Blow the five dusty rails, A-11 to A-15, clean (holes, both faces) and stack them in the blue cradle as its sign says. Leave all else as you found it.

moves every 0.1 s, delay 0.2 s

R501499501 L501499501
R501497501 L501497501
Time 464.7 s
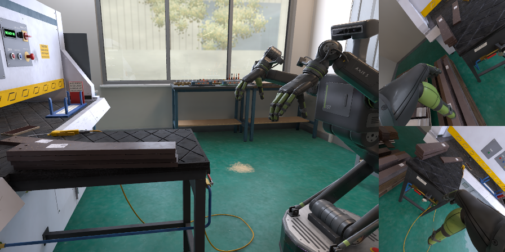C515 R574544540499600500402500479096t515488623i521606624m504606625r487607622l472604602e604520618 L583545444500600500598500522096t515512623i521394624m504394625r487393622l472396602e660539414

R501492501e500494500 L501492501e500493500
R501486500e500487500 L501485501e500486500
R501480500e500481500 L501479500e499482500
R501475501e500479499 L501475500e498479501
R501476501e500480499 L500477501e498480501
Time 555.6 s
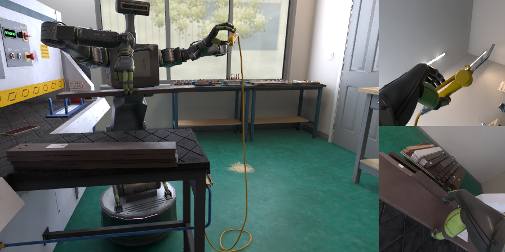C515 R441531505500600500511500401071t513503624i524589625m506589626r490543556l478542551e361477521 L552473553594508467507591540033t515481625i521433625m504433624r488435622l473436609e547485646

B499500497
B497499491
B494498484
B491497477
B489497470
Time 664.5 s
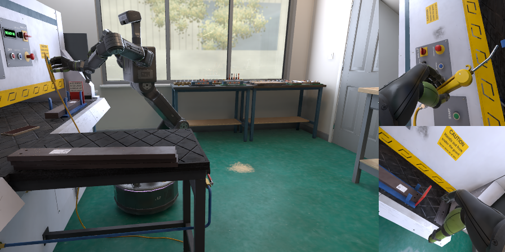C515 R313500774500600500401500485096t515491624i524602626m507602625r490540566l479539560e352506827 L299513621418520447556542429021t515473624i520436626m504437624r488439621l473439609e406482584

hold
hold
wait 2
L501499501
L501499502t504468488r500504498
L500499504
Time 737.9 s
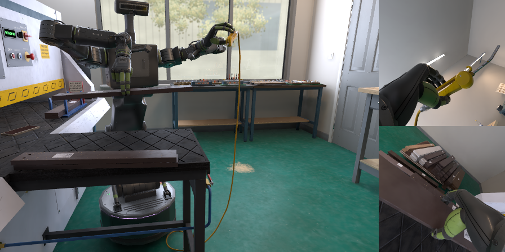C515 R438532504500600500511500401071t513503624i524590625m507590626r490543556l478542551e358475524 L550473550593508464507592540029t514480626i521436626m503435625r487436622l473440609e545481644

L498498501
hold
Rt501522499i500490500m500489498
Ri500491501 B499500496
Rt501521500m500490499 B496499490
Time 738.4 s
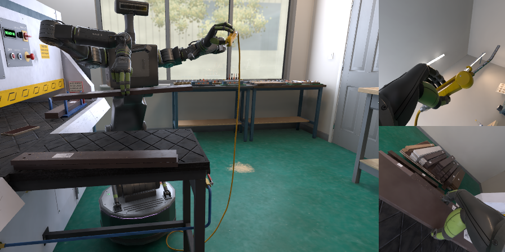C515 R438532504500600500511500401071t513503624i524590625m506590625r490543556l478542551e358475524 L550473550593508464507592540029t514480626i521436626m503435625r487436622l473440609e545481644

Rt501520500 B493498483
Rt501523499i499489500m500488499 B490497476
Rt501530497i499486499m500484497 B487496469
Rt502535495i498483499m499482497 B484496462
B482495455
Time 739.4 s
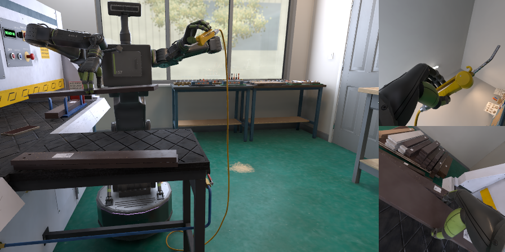C515 R394532515500600500484500401071t513504624i524590626m506590625r490543556l478542551e322475556 L514473530580508441517592536029t514480626i521436626m503435625r487436622l473440609e534481622

Rt501525498 B470493426
Rt501526498 B468493422
Rt501525498 B467493420
B466493418
B466492416
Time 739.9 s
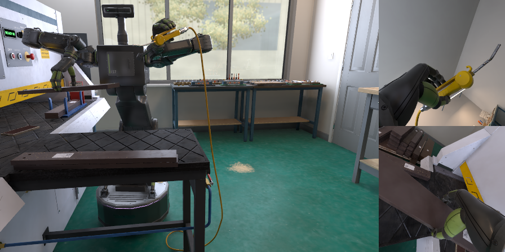C515 R353532539500600500458500409071t513504624i524590625m506590625r490543556l478542551e295475598 L472473520561508421527592530029t514479626i521436626m504435625r487436622l473440609e517481603

L500498502 B465492415
B465493415
Rt501524499i499489500 B465493416
B466493417
B467492419
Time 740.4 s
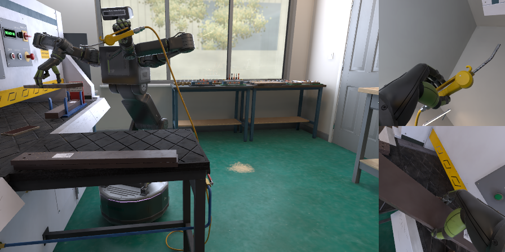C515 R316532580500600500431500427071t513503624i524590625m506590625r490543556l478542551e280475653 L423473524533508406535592520029t514479626i521436626m504435625r487436622l473440609e492481588

Rt501526498i499488500 B468493421
Rt501529497i499487500m500486498 B469493424
Rt502530497i499486500m500485498 B470493426
B471493430
B473494435
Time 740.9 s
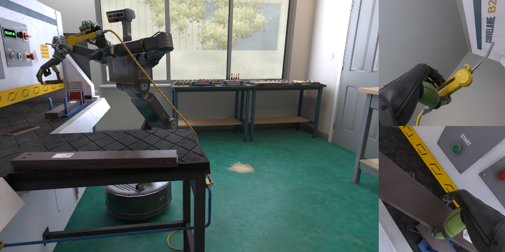C515 R295532625500600500413500451071t513504624i524590625m507590625r490543556l478542551e282475706 L382473540504508400539592509031t516480626i521435626m504435625r487437622l473440609e466481582

B475494440
Rt501528498 B478495445
B480495451
B482496457
B485496463
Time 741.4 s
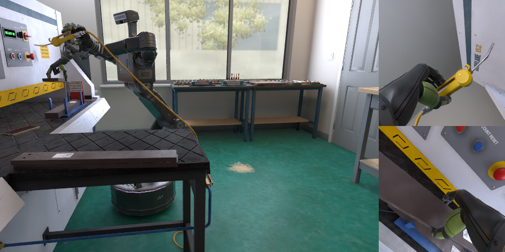C515 R289532662500600500404500471071t513503624i524590626m507590625r490543556l478542551e294475743 L355473561482508402540592500030t516480626i521435626m504435625r487437622l473440609e446481582

B488497471
B491497478
Rt502530497m499485498 B494498484
B497499491
hold
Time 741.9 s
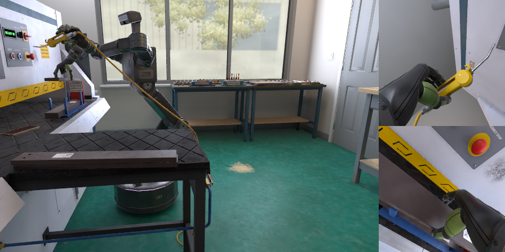C515 R289532679500600500402500481071t513503624i524590626m506590625r490543556l478542551e302475760 L344473572472508404540592496030t516480626i521435626m504435625r487437622l473440609e436481584

hold
hold
hold
Rt502528498
Lt498485497m500503499
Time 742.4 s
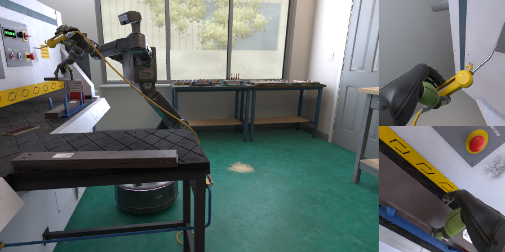C515 R289532680500600500402500481071t513504624i523590626m506590625r490543556l478542551e303475761 L343473572472508405540592496030t515480626i521435626m504435625r487436622l473440609e436481584

hold
hold
hold
Rt501529497
hold
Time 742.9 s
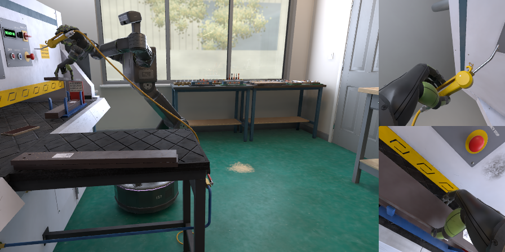C515 R289532680500600500402500481071t514503624i523590626m506590626r490543556l478542551e303475761 L343473572472508405540592496029t514480625i521436626m504436625r487436622l473440609e436481584

hold
hold
hold
hold
Rt501528498i500487500m500486498
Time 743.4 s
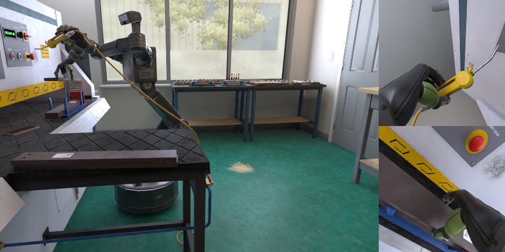C515 R289532680500600500402500481071t513504624i523590626m506590625r490543556l478542551e303475761 L343473572471508405540592496029t514480625i521436626m504436625r487436622l473440609e436481584

hold
hold
hold
Lt500485497i500505499
hold
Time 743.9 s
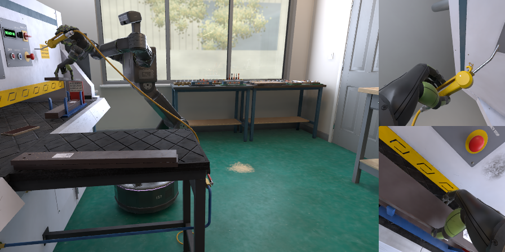C515 R289532680500600500402500481071t513503624i524590626m506590625r490543556l478542551e303475761 L343473572471508405540592496029t514480625i521436626m504436625r487436622l473440609e436481584

hold
hold
R497501502501500501500
R493506503502501501500
R489516504504502501500
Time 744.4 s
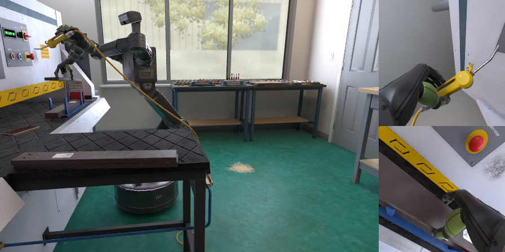C515 R288532680499600501402499481071t513503624i524590626m506590625r490543556l478542551e303475761 L343473572471508405540592496029t514479625i521436626m504436625r487436622l473440609e436481584

R487525505505502501500
R489534505504502501500
R493538505502501501500e496516494
R497537505
R499532504500500501500 Lt501485497m500502499
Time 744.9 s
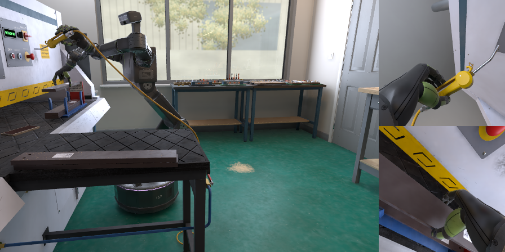C515 R282548682498600507401499485071t513503624i524590626m506590625r490543556l478542551e301482758 L343473572471508405540592496029t514479625i521436626m504436625r487436622l473440609e436481584

R501529503
R501528503
R500528502e498515496
R500527502e499513493
R500523503
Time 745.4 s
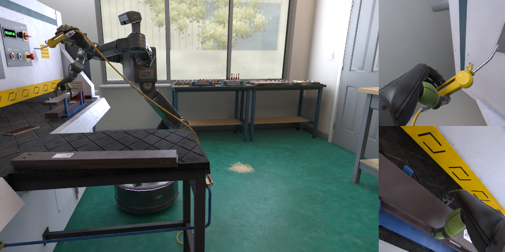C515 R282566683497600508401499485071t514503624i524590626m506590625r490543556l478542551e299491756 L343473572471508405540592496029t515479625i521436626m504435625r487436622l473440609e436481584

R501517505
R500510507
R500506508
R499503509
R499501509
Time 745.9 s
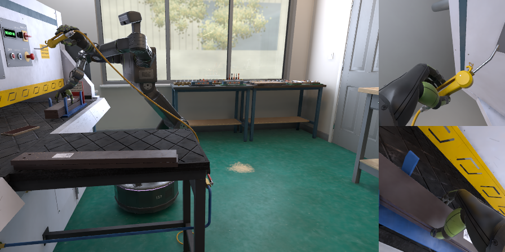C515 R282574684497600507401498484071t516503624i525590626m507589625r490543556l478542551e299496755 L344473572472508404540592496029t515479625i521436626m504435625r487436622l473440609e436481584

hold
Rt496529497i497487500
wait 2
R499501507t497514500i499493501m500493500
Rt500499500i501500500m500499500
Rt500498500i501502500m500502500
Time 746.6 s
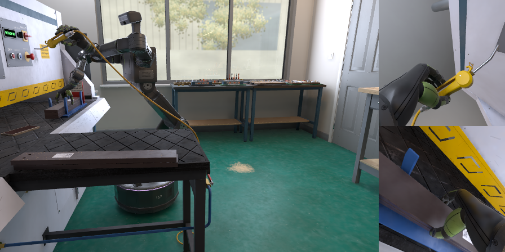C515 R282575684497600507401498484071t517503624i524590626m507590625r490543556l478542551e299496756 L343473572472508405540592496029t515479625i521436626m504435625r487436622l473440609e436481584

Rt500496500i501504500m500504500
Rt499492500i500507500m500509500r500499502l500499501
Rt498493500i499507500m499508500r500496504l501498505
Rt498496500r500499505l500499503
Rt499500500m499501500r500499503l501498505
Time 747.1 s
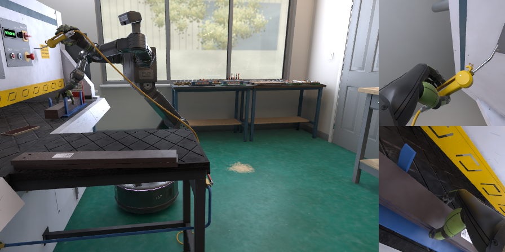C515 R281575686497600508401498485086t517496625i525596626m507596626r490543557l478542551e299496756 L343473573471508405540592496029t515479625i521436626m504435625r487436622l473440609e436481584

R501497501t499501500r500501504l500500503
R501494501l500500502
R500488501t499497500i500503500m500503500r500501503l500500502
R500479502r500500502
R500469502t500498500e502482504
